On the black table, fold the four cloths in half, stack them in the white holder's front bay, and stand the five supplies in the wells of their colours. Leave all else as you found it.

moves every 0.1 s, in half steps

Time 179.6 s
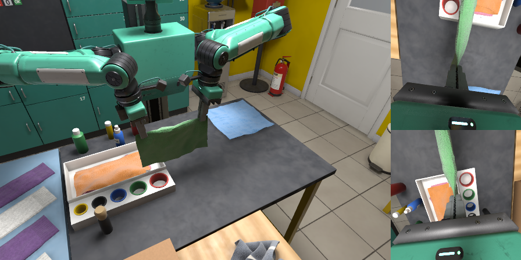C538 R461612394513599505544499410003e360565409 L506613416488599493455501589002e572553488

R417500478501498502500 L415502479
R418500477 L417502478e435496454
R419502474 L418502477e433498455
R418502473 L419500474e432502456
R419502470 L419502470
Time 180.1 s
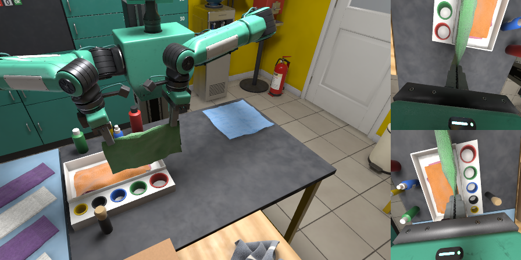C538 R436613386513599506545499411003e343573417 L480614408489599494454501589002e554552475

R422504468 L422506468
R428506470 L428508470
R436508472e469516522 L436508472
R448512477e478510517 L449510478
R460514481 L461514483
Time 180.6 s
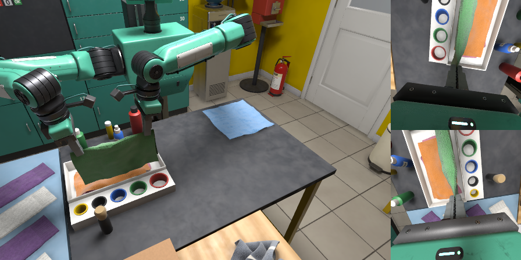C538 R417615377513599506545499411003e332579424 L461617399489599493454501589002e536555466

R473518488 L473518485
R481520490 L481520487
R490516494 L490516494
R495508498 L495508498
hold
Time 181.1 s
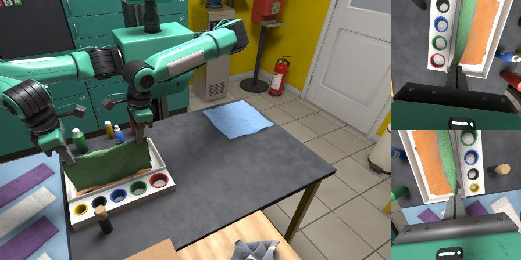C538 R411620374513599506545500411003e330581425 L456621396489599493454501589002e531559463

L499500503
hold
hold
L502498503
hold
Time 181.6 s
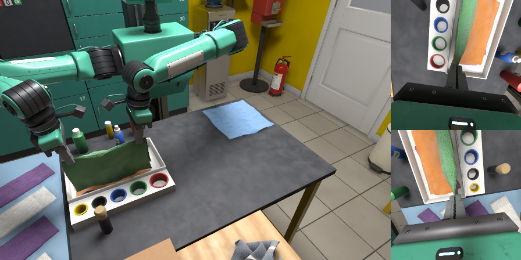C538 R411620374513599506545500411003e330581425 L456622396489599493454501589002e530559463

L503498505
R505498504 L506498506
hold
hold
hold
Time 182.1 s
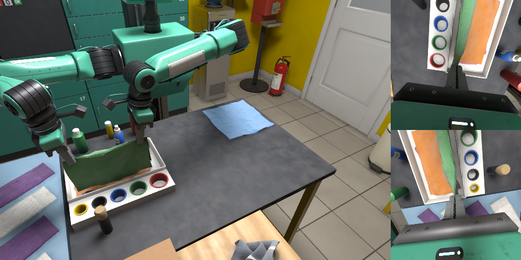C538 R412620374513599506545500411003e330581425 L457622396489599493454501589002e531559463

hold
hold
hold
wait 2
R503498501 L503500501
R503502498 L503504498
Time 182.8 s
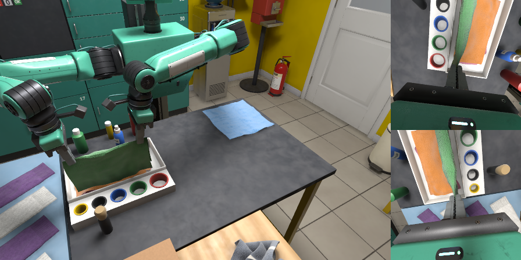C538 R412621374513599506545500411003e330581425 L457622396489599493454501589002e531559463

R503508494 L503508494
R502514492 L503514494
R501520497497500499500 L501520497
R499524503495500498500 L499526503497498499500
R498528508494500497500 L496530509492498498500
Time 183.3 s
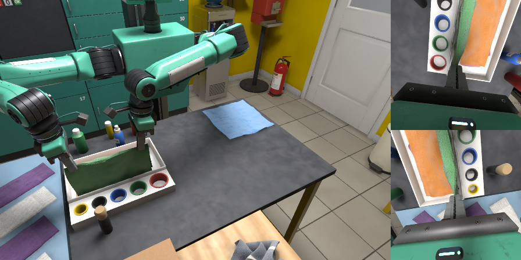C538 R412626372514599504545497411003e330583425 L457628395489599492454502589002e531561462

R496530514490500494500 L496530514488500495500
R492528518487500493500 L494528517487500493500
R491526521487500493500 L491526521487500493500
R490524524490500494500 L490524524490500494500e489486504
R489524525491500496500 L489524525491500496500
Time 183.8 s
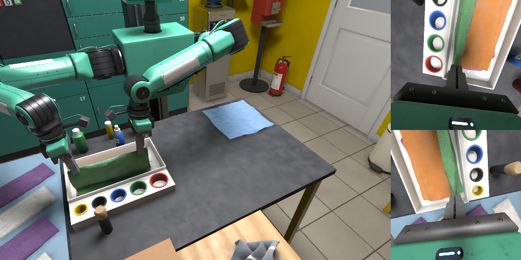C538 R410635377519598494545485412003e323589432 L455636399495598481454514588002e530558463

R487522526491500496500 L487522526491500496500
R488520527493500495500 L488520527493500495500
R489520529493500495500 L489522529493500495500
R488522527491500496500 L488522527491500496500
R488520527491500496500 L488520527491500496500
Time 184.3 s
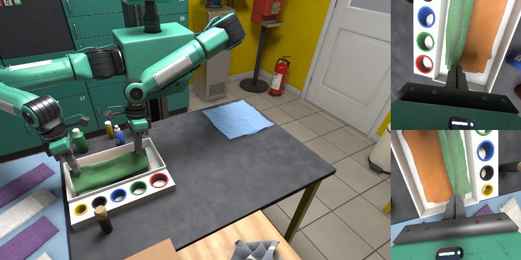C538 R406641384523596486544477413003e316595441 L451642406498596473455523586002e527555464

R488520527491500496500 L488520527493500495500
R488520527494500497500 L488522527493500495500
R488520527494500497500 L488520527492500498500
R489518529494500497500 L489518529492500498500
R487518530494500497500 L489518529494500497500
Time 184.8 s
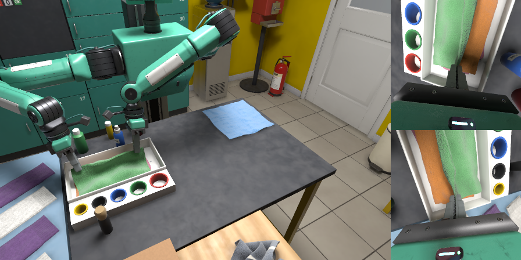C538 R403647391526594479543469415003e310600451 L447648413502594466456531584002e522552465

R486516528494500497500 L488518527495500496500
R487514526495500498500 L488516527496500497500e485506494
R491510521e490516526 L490510524497500499500e497518490
R495508519497500499500 L494508517497500499500e501520490
R496504514 L495504512e499514494
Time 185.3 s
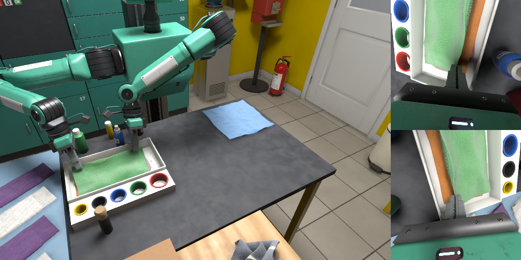C538 R400651397528593476542465416003e306604459 L445652419503593464457534583002e519553464

R496502509 L496502509
hold
L502500503
R501498502
hold
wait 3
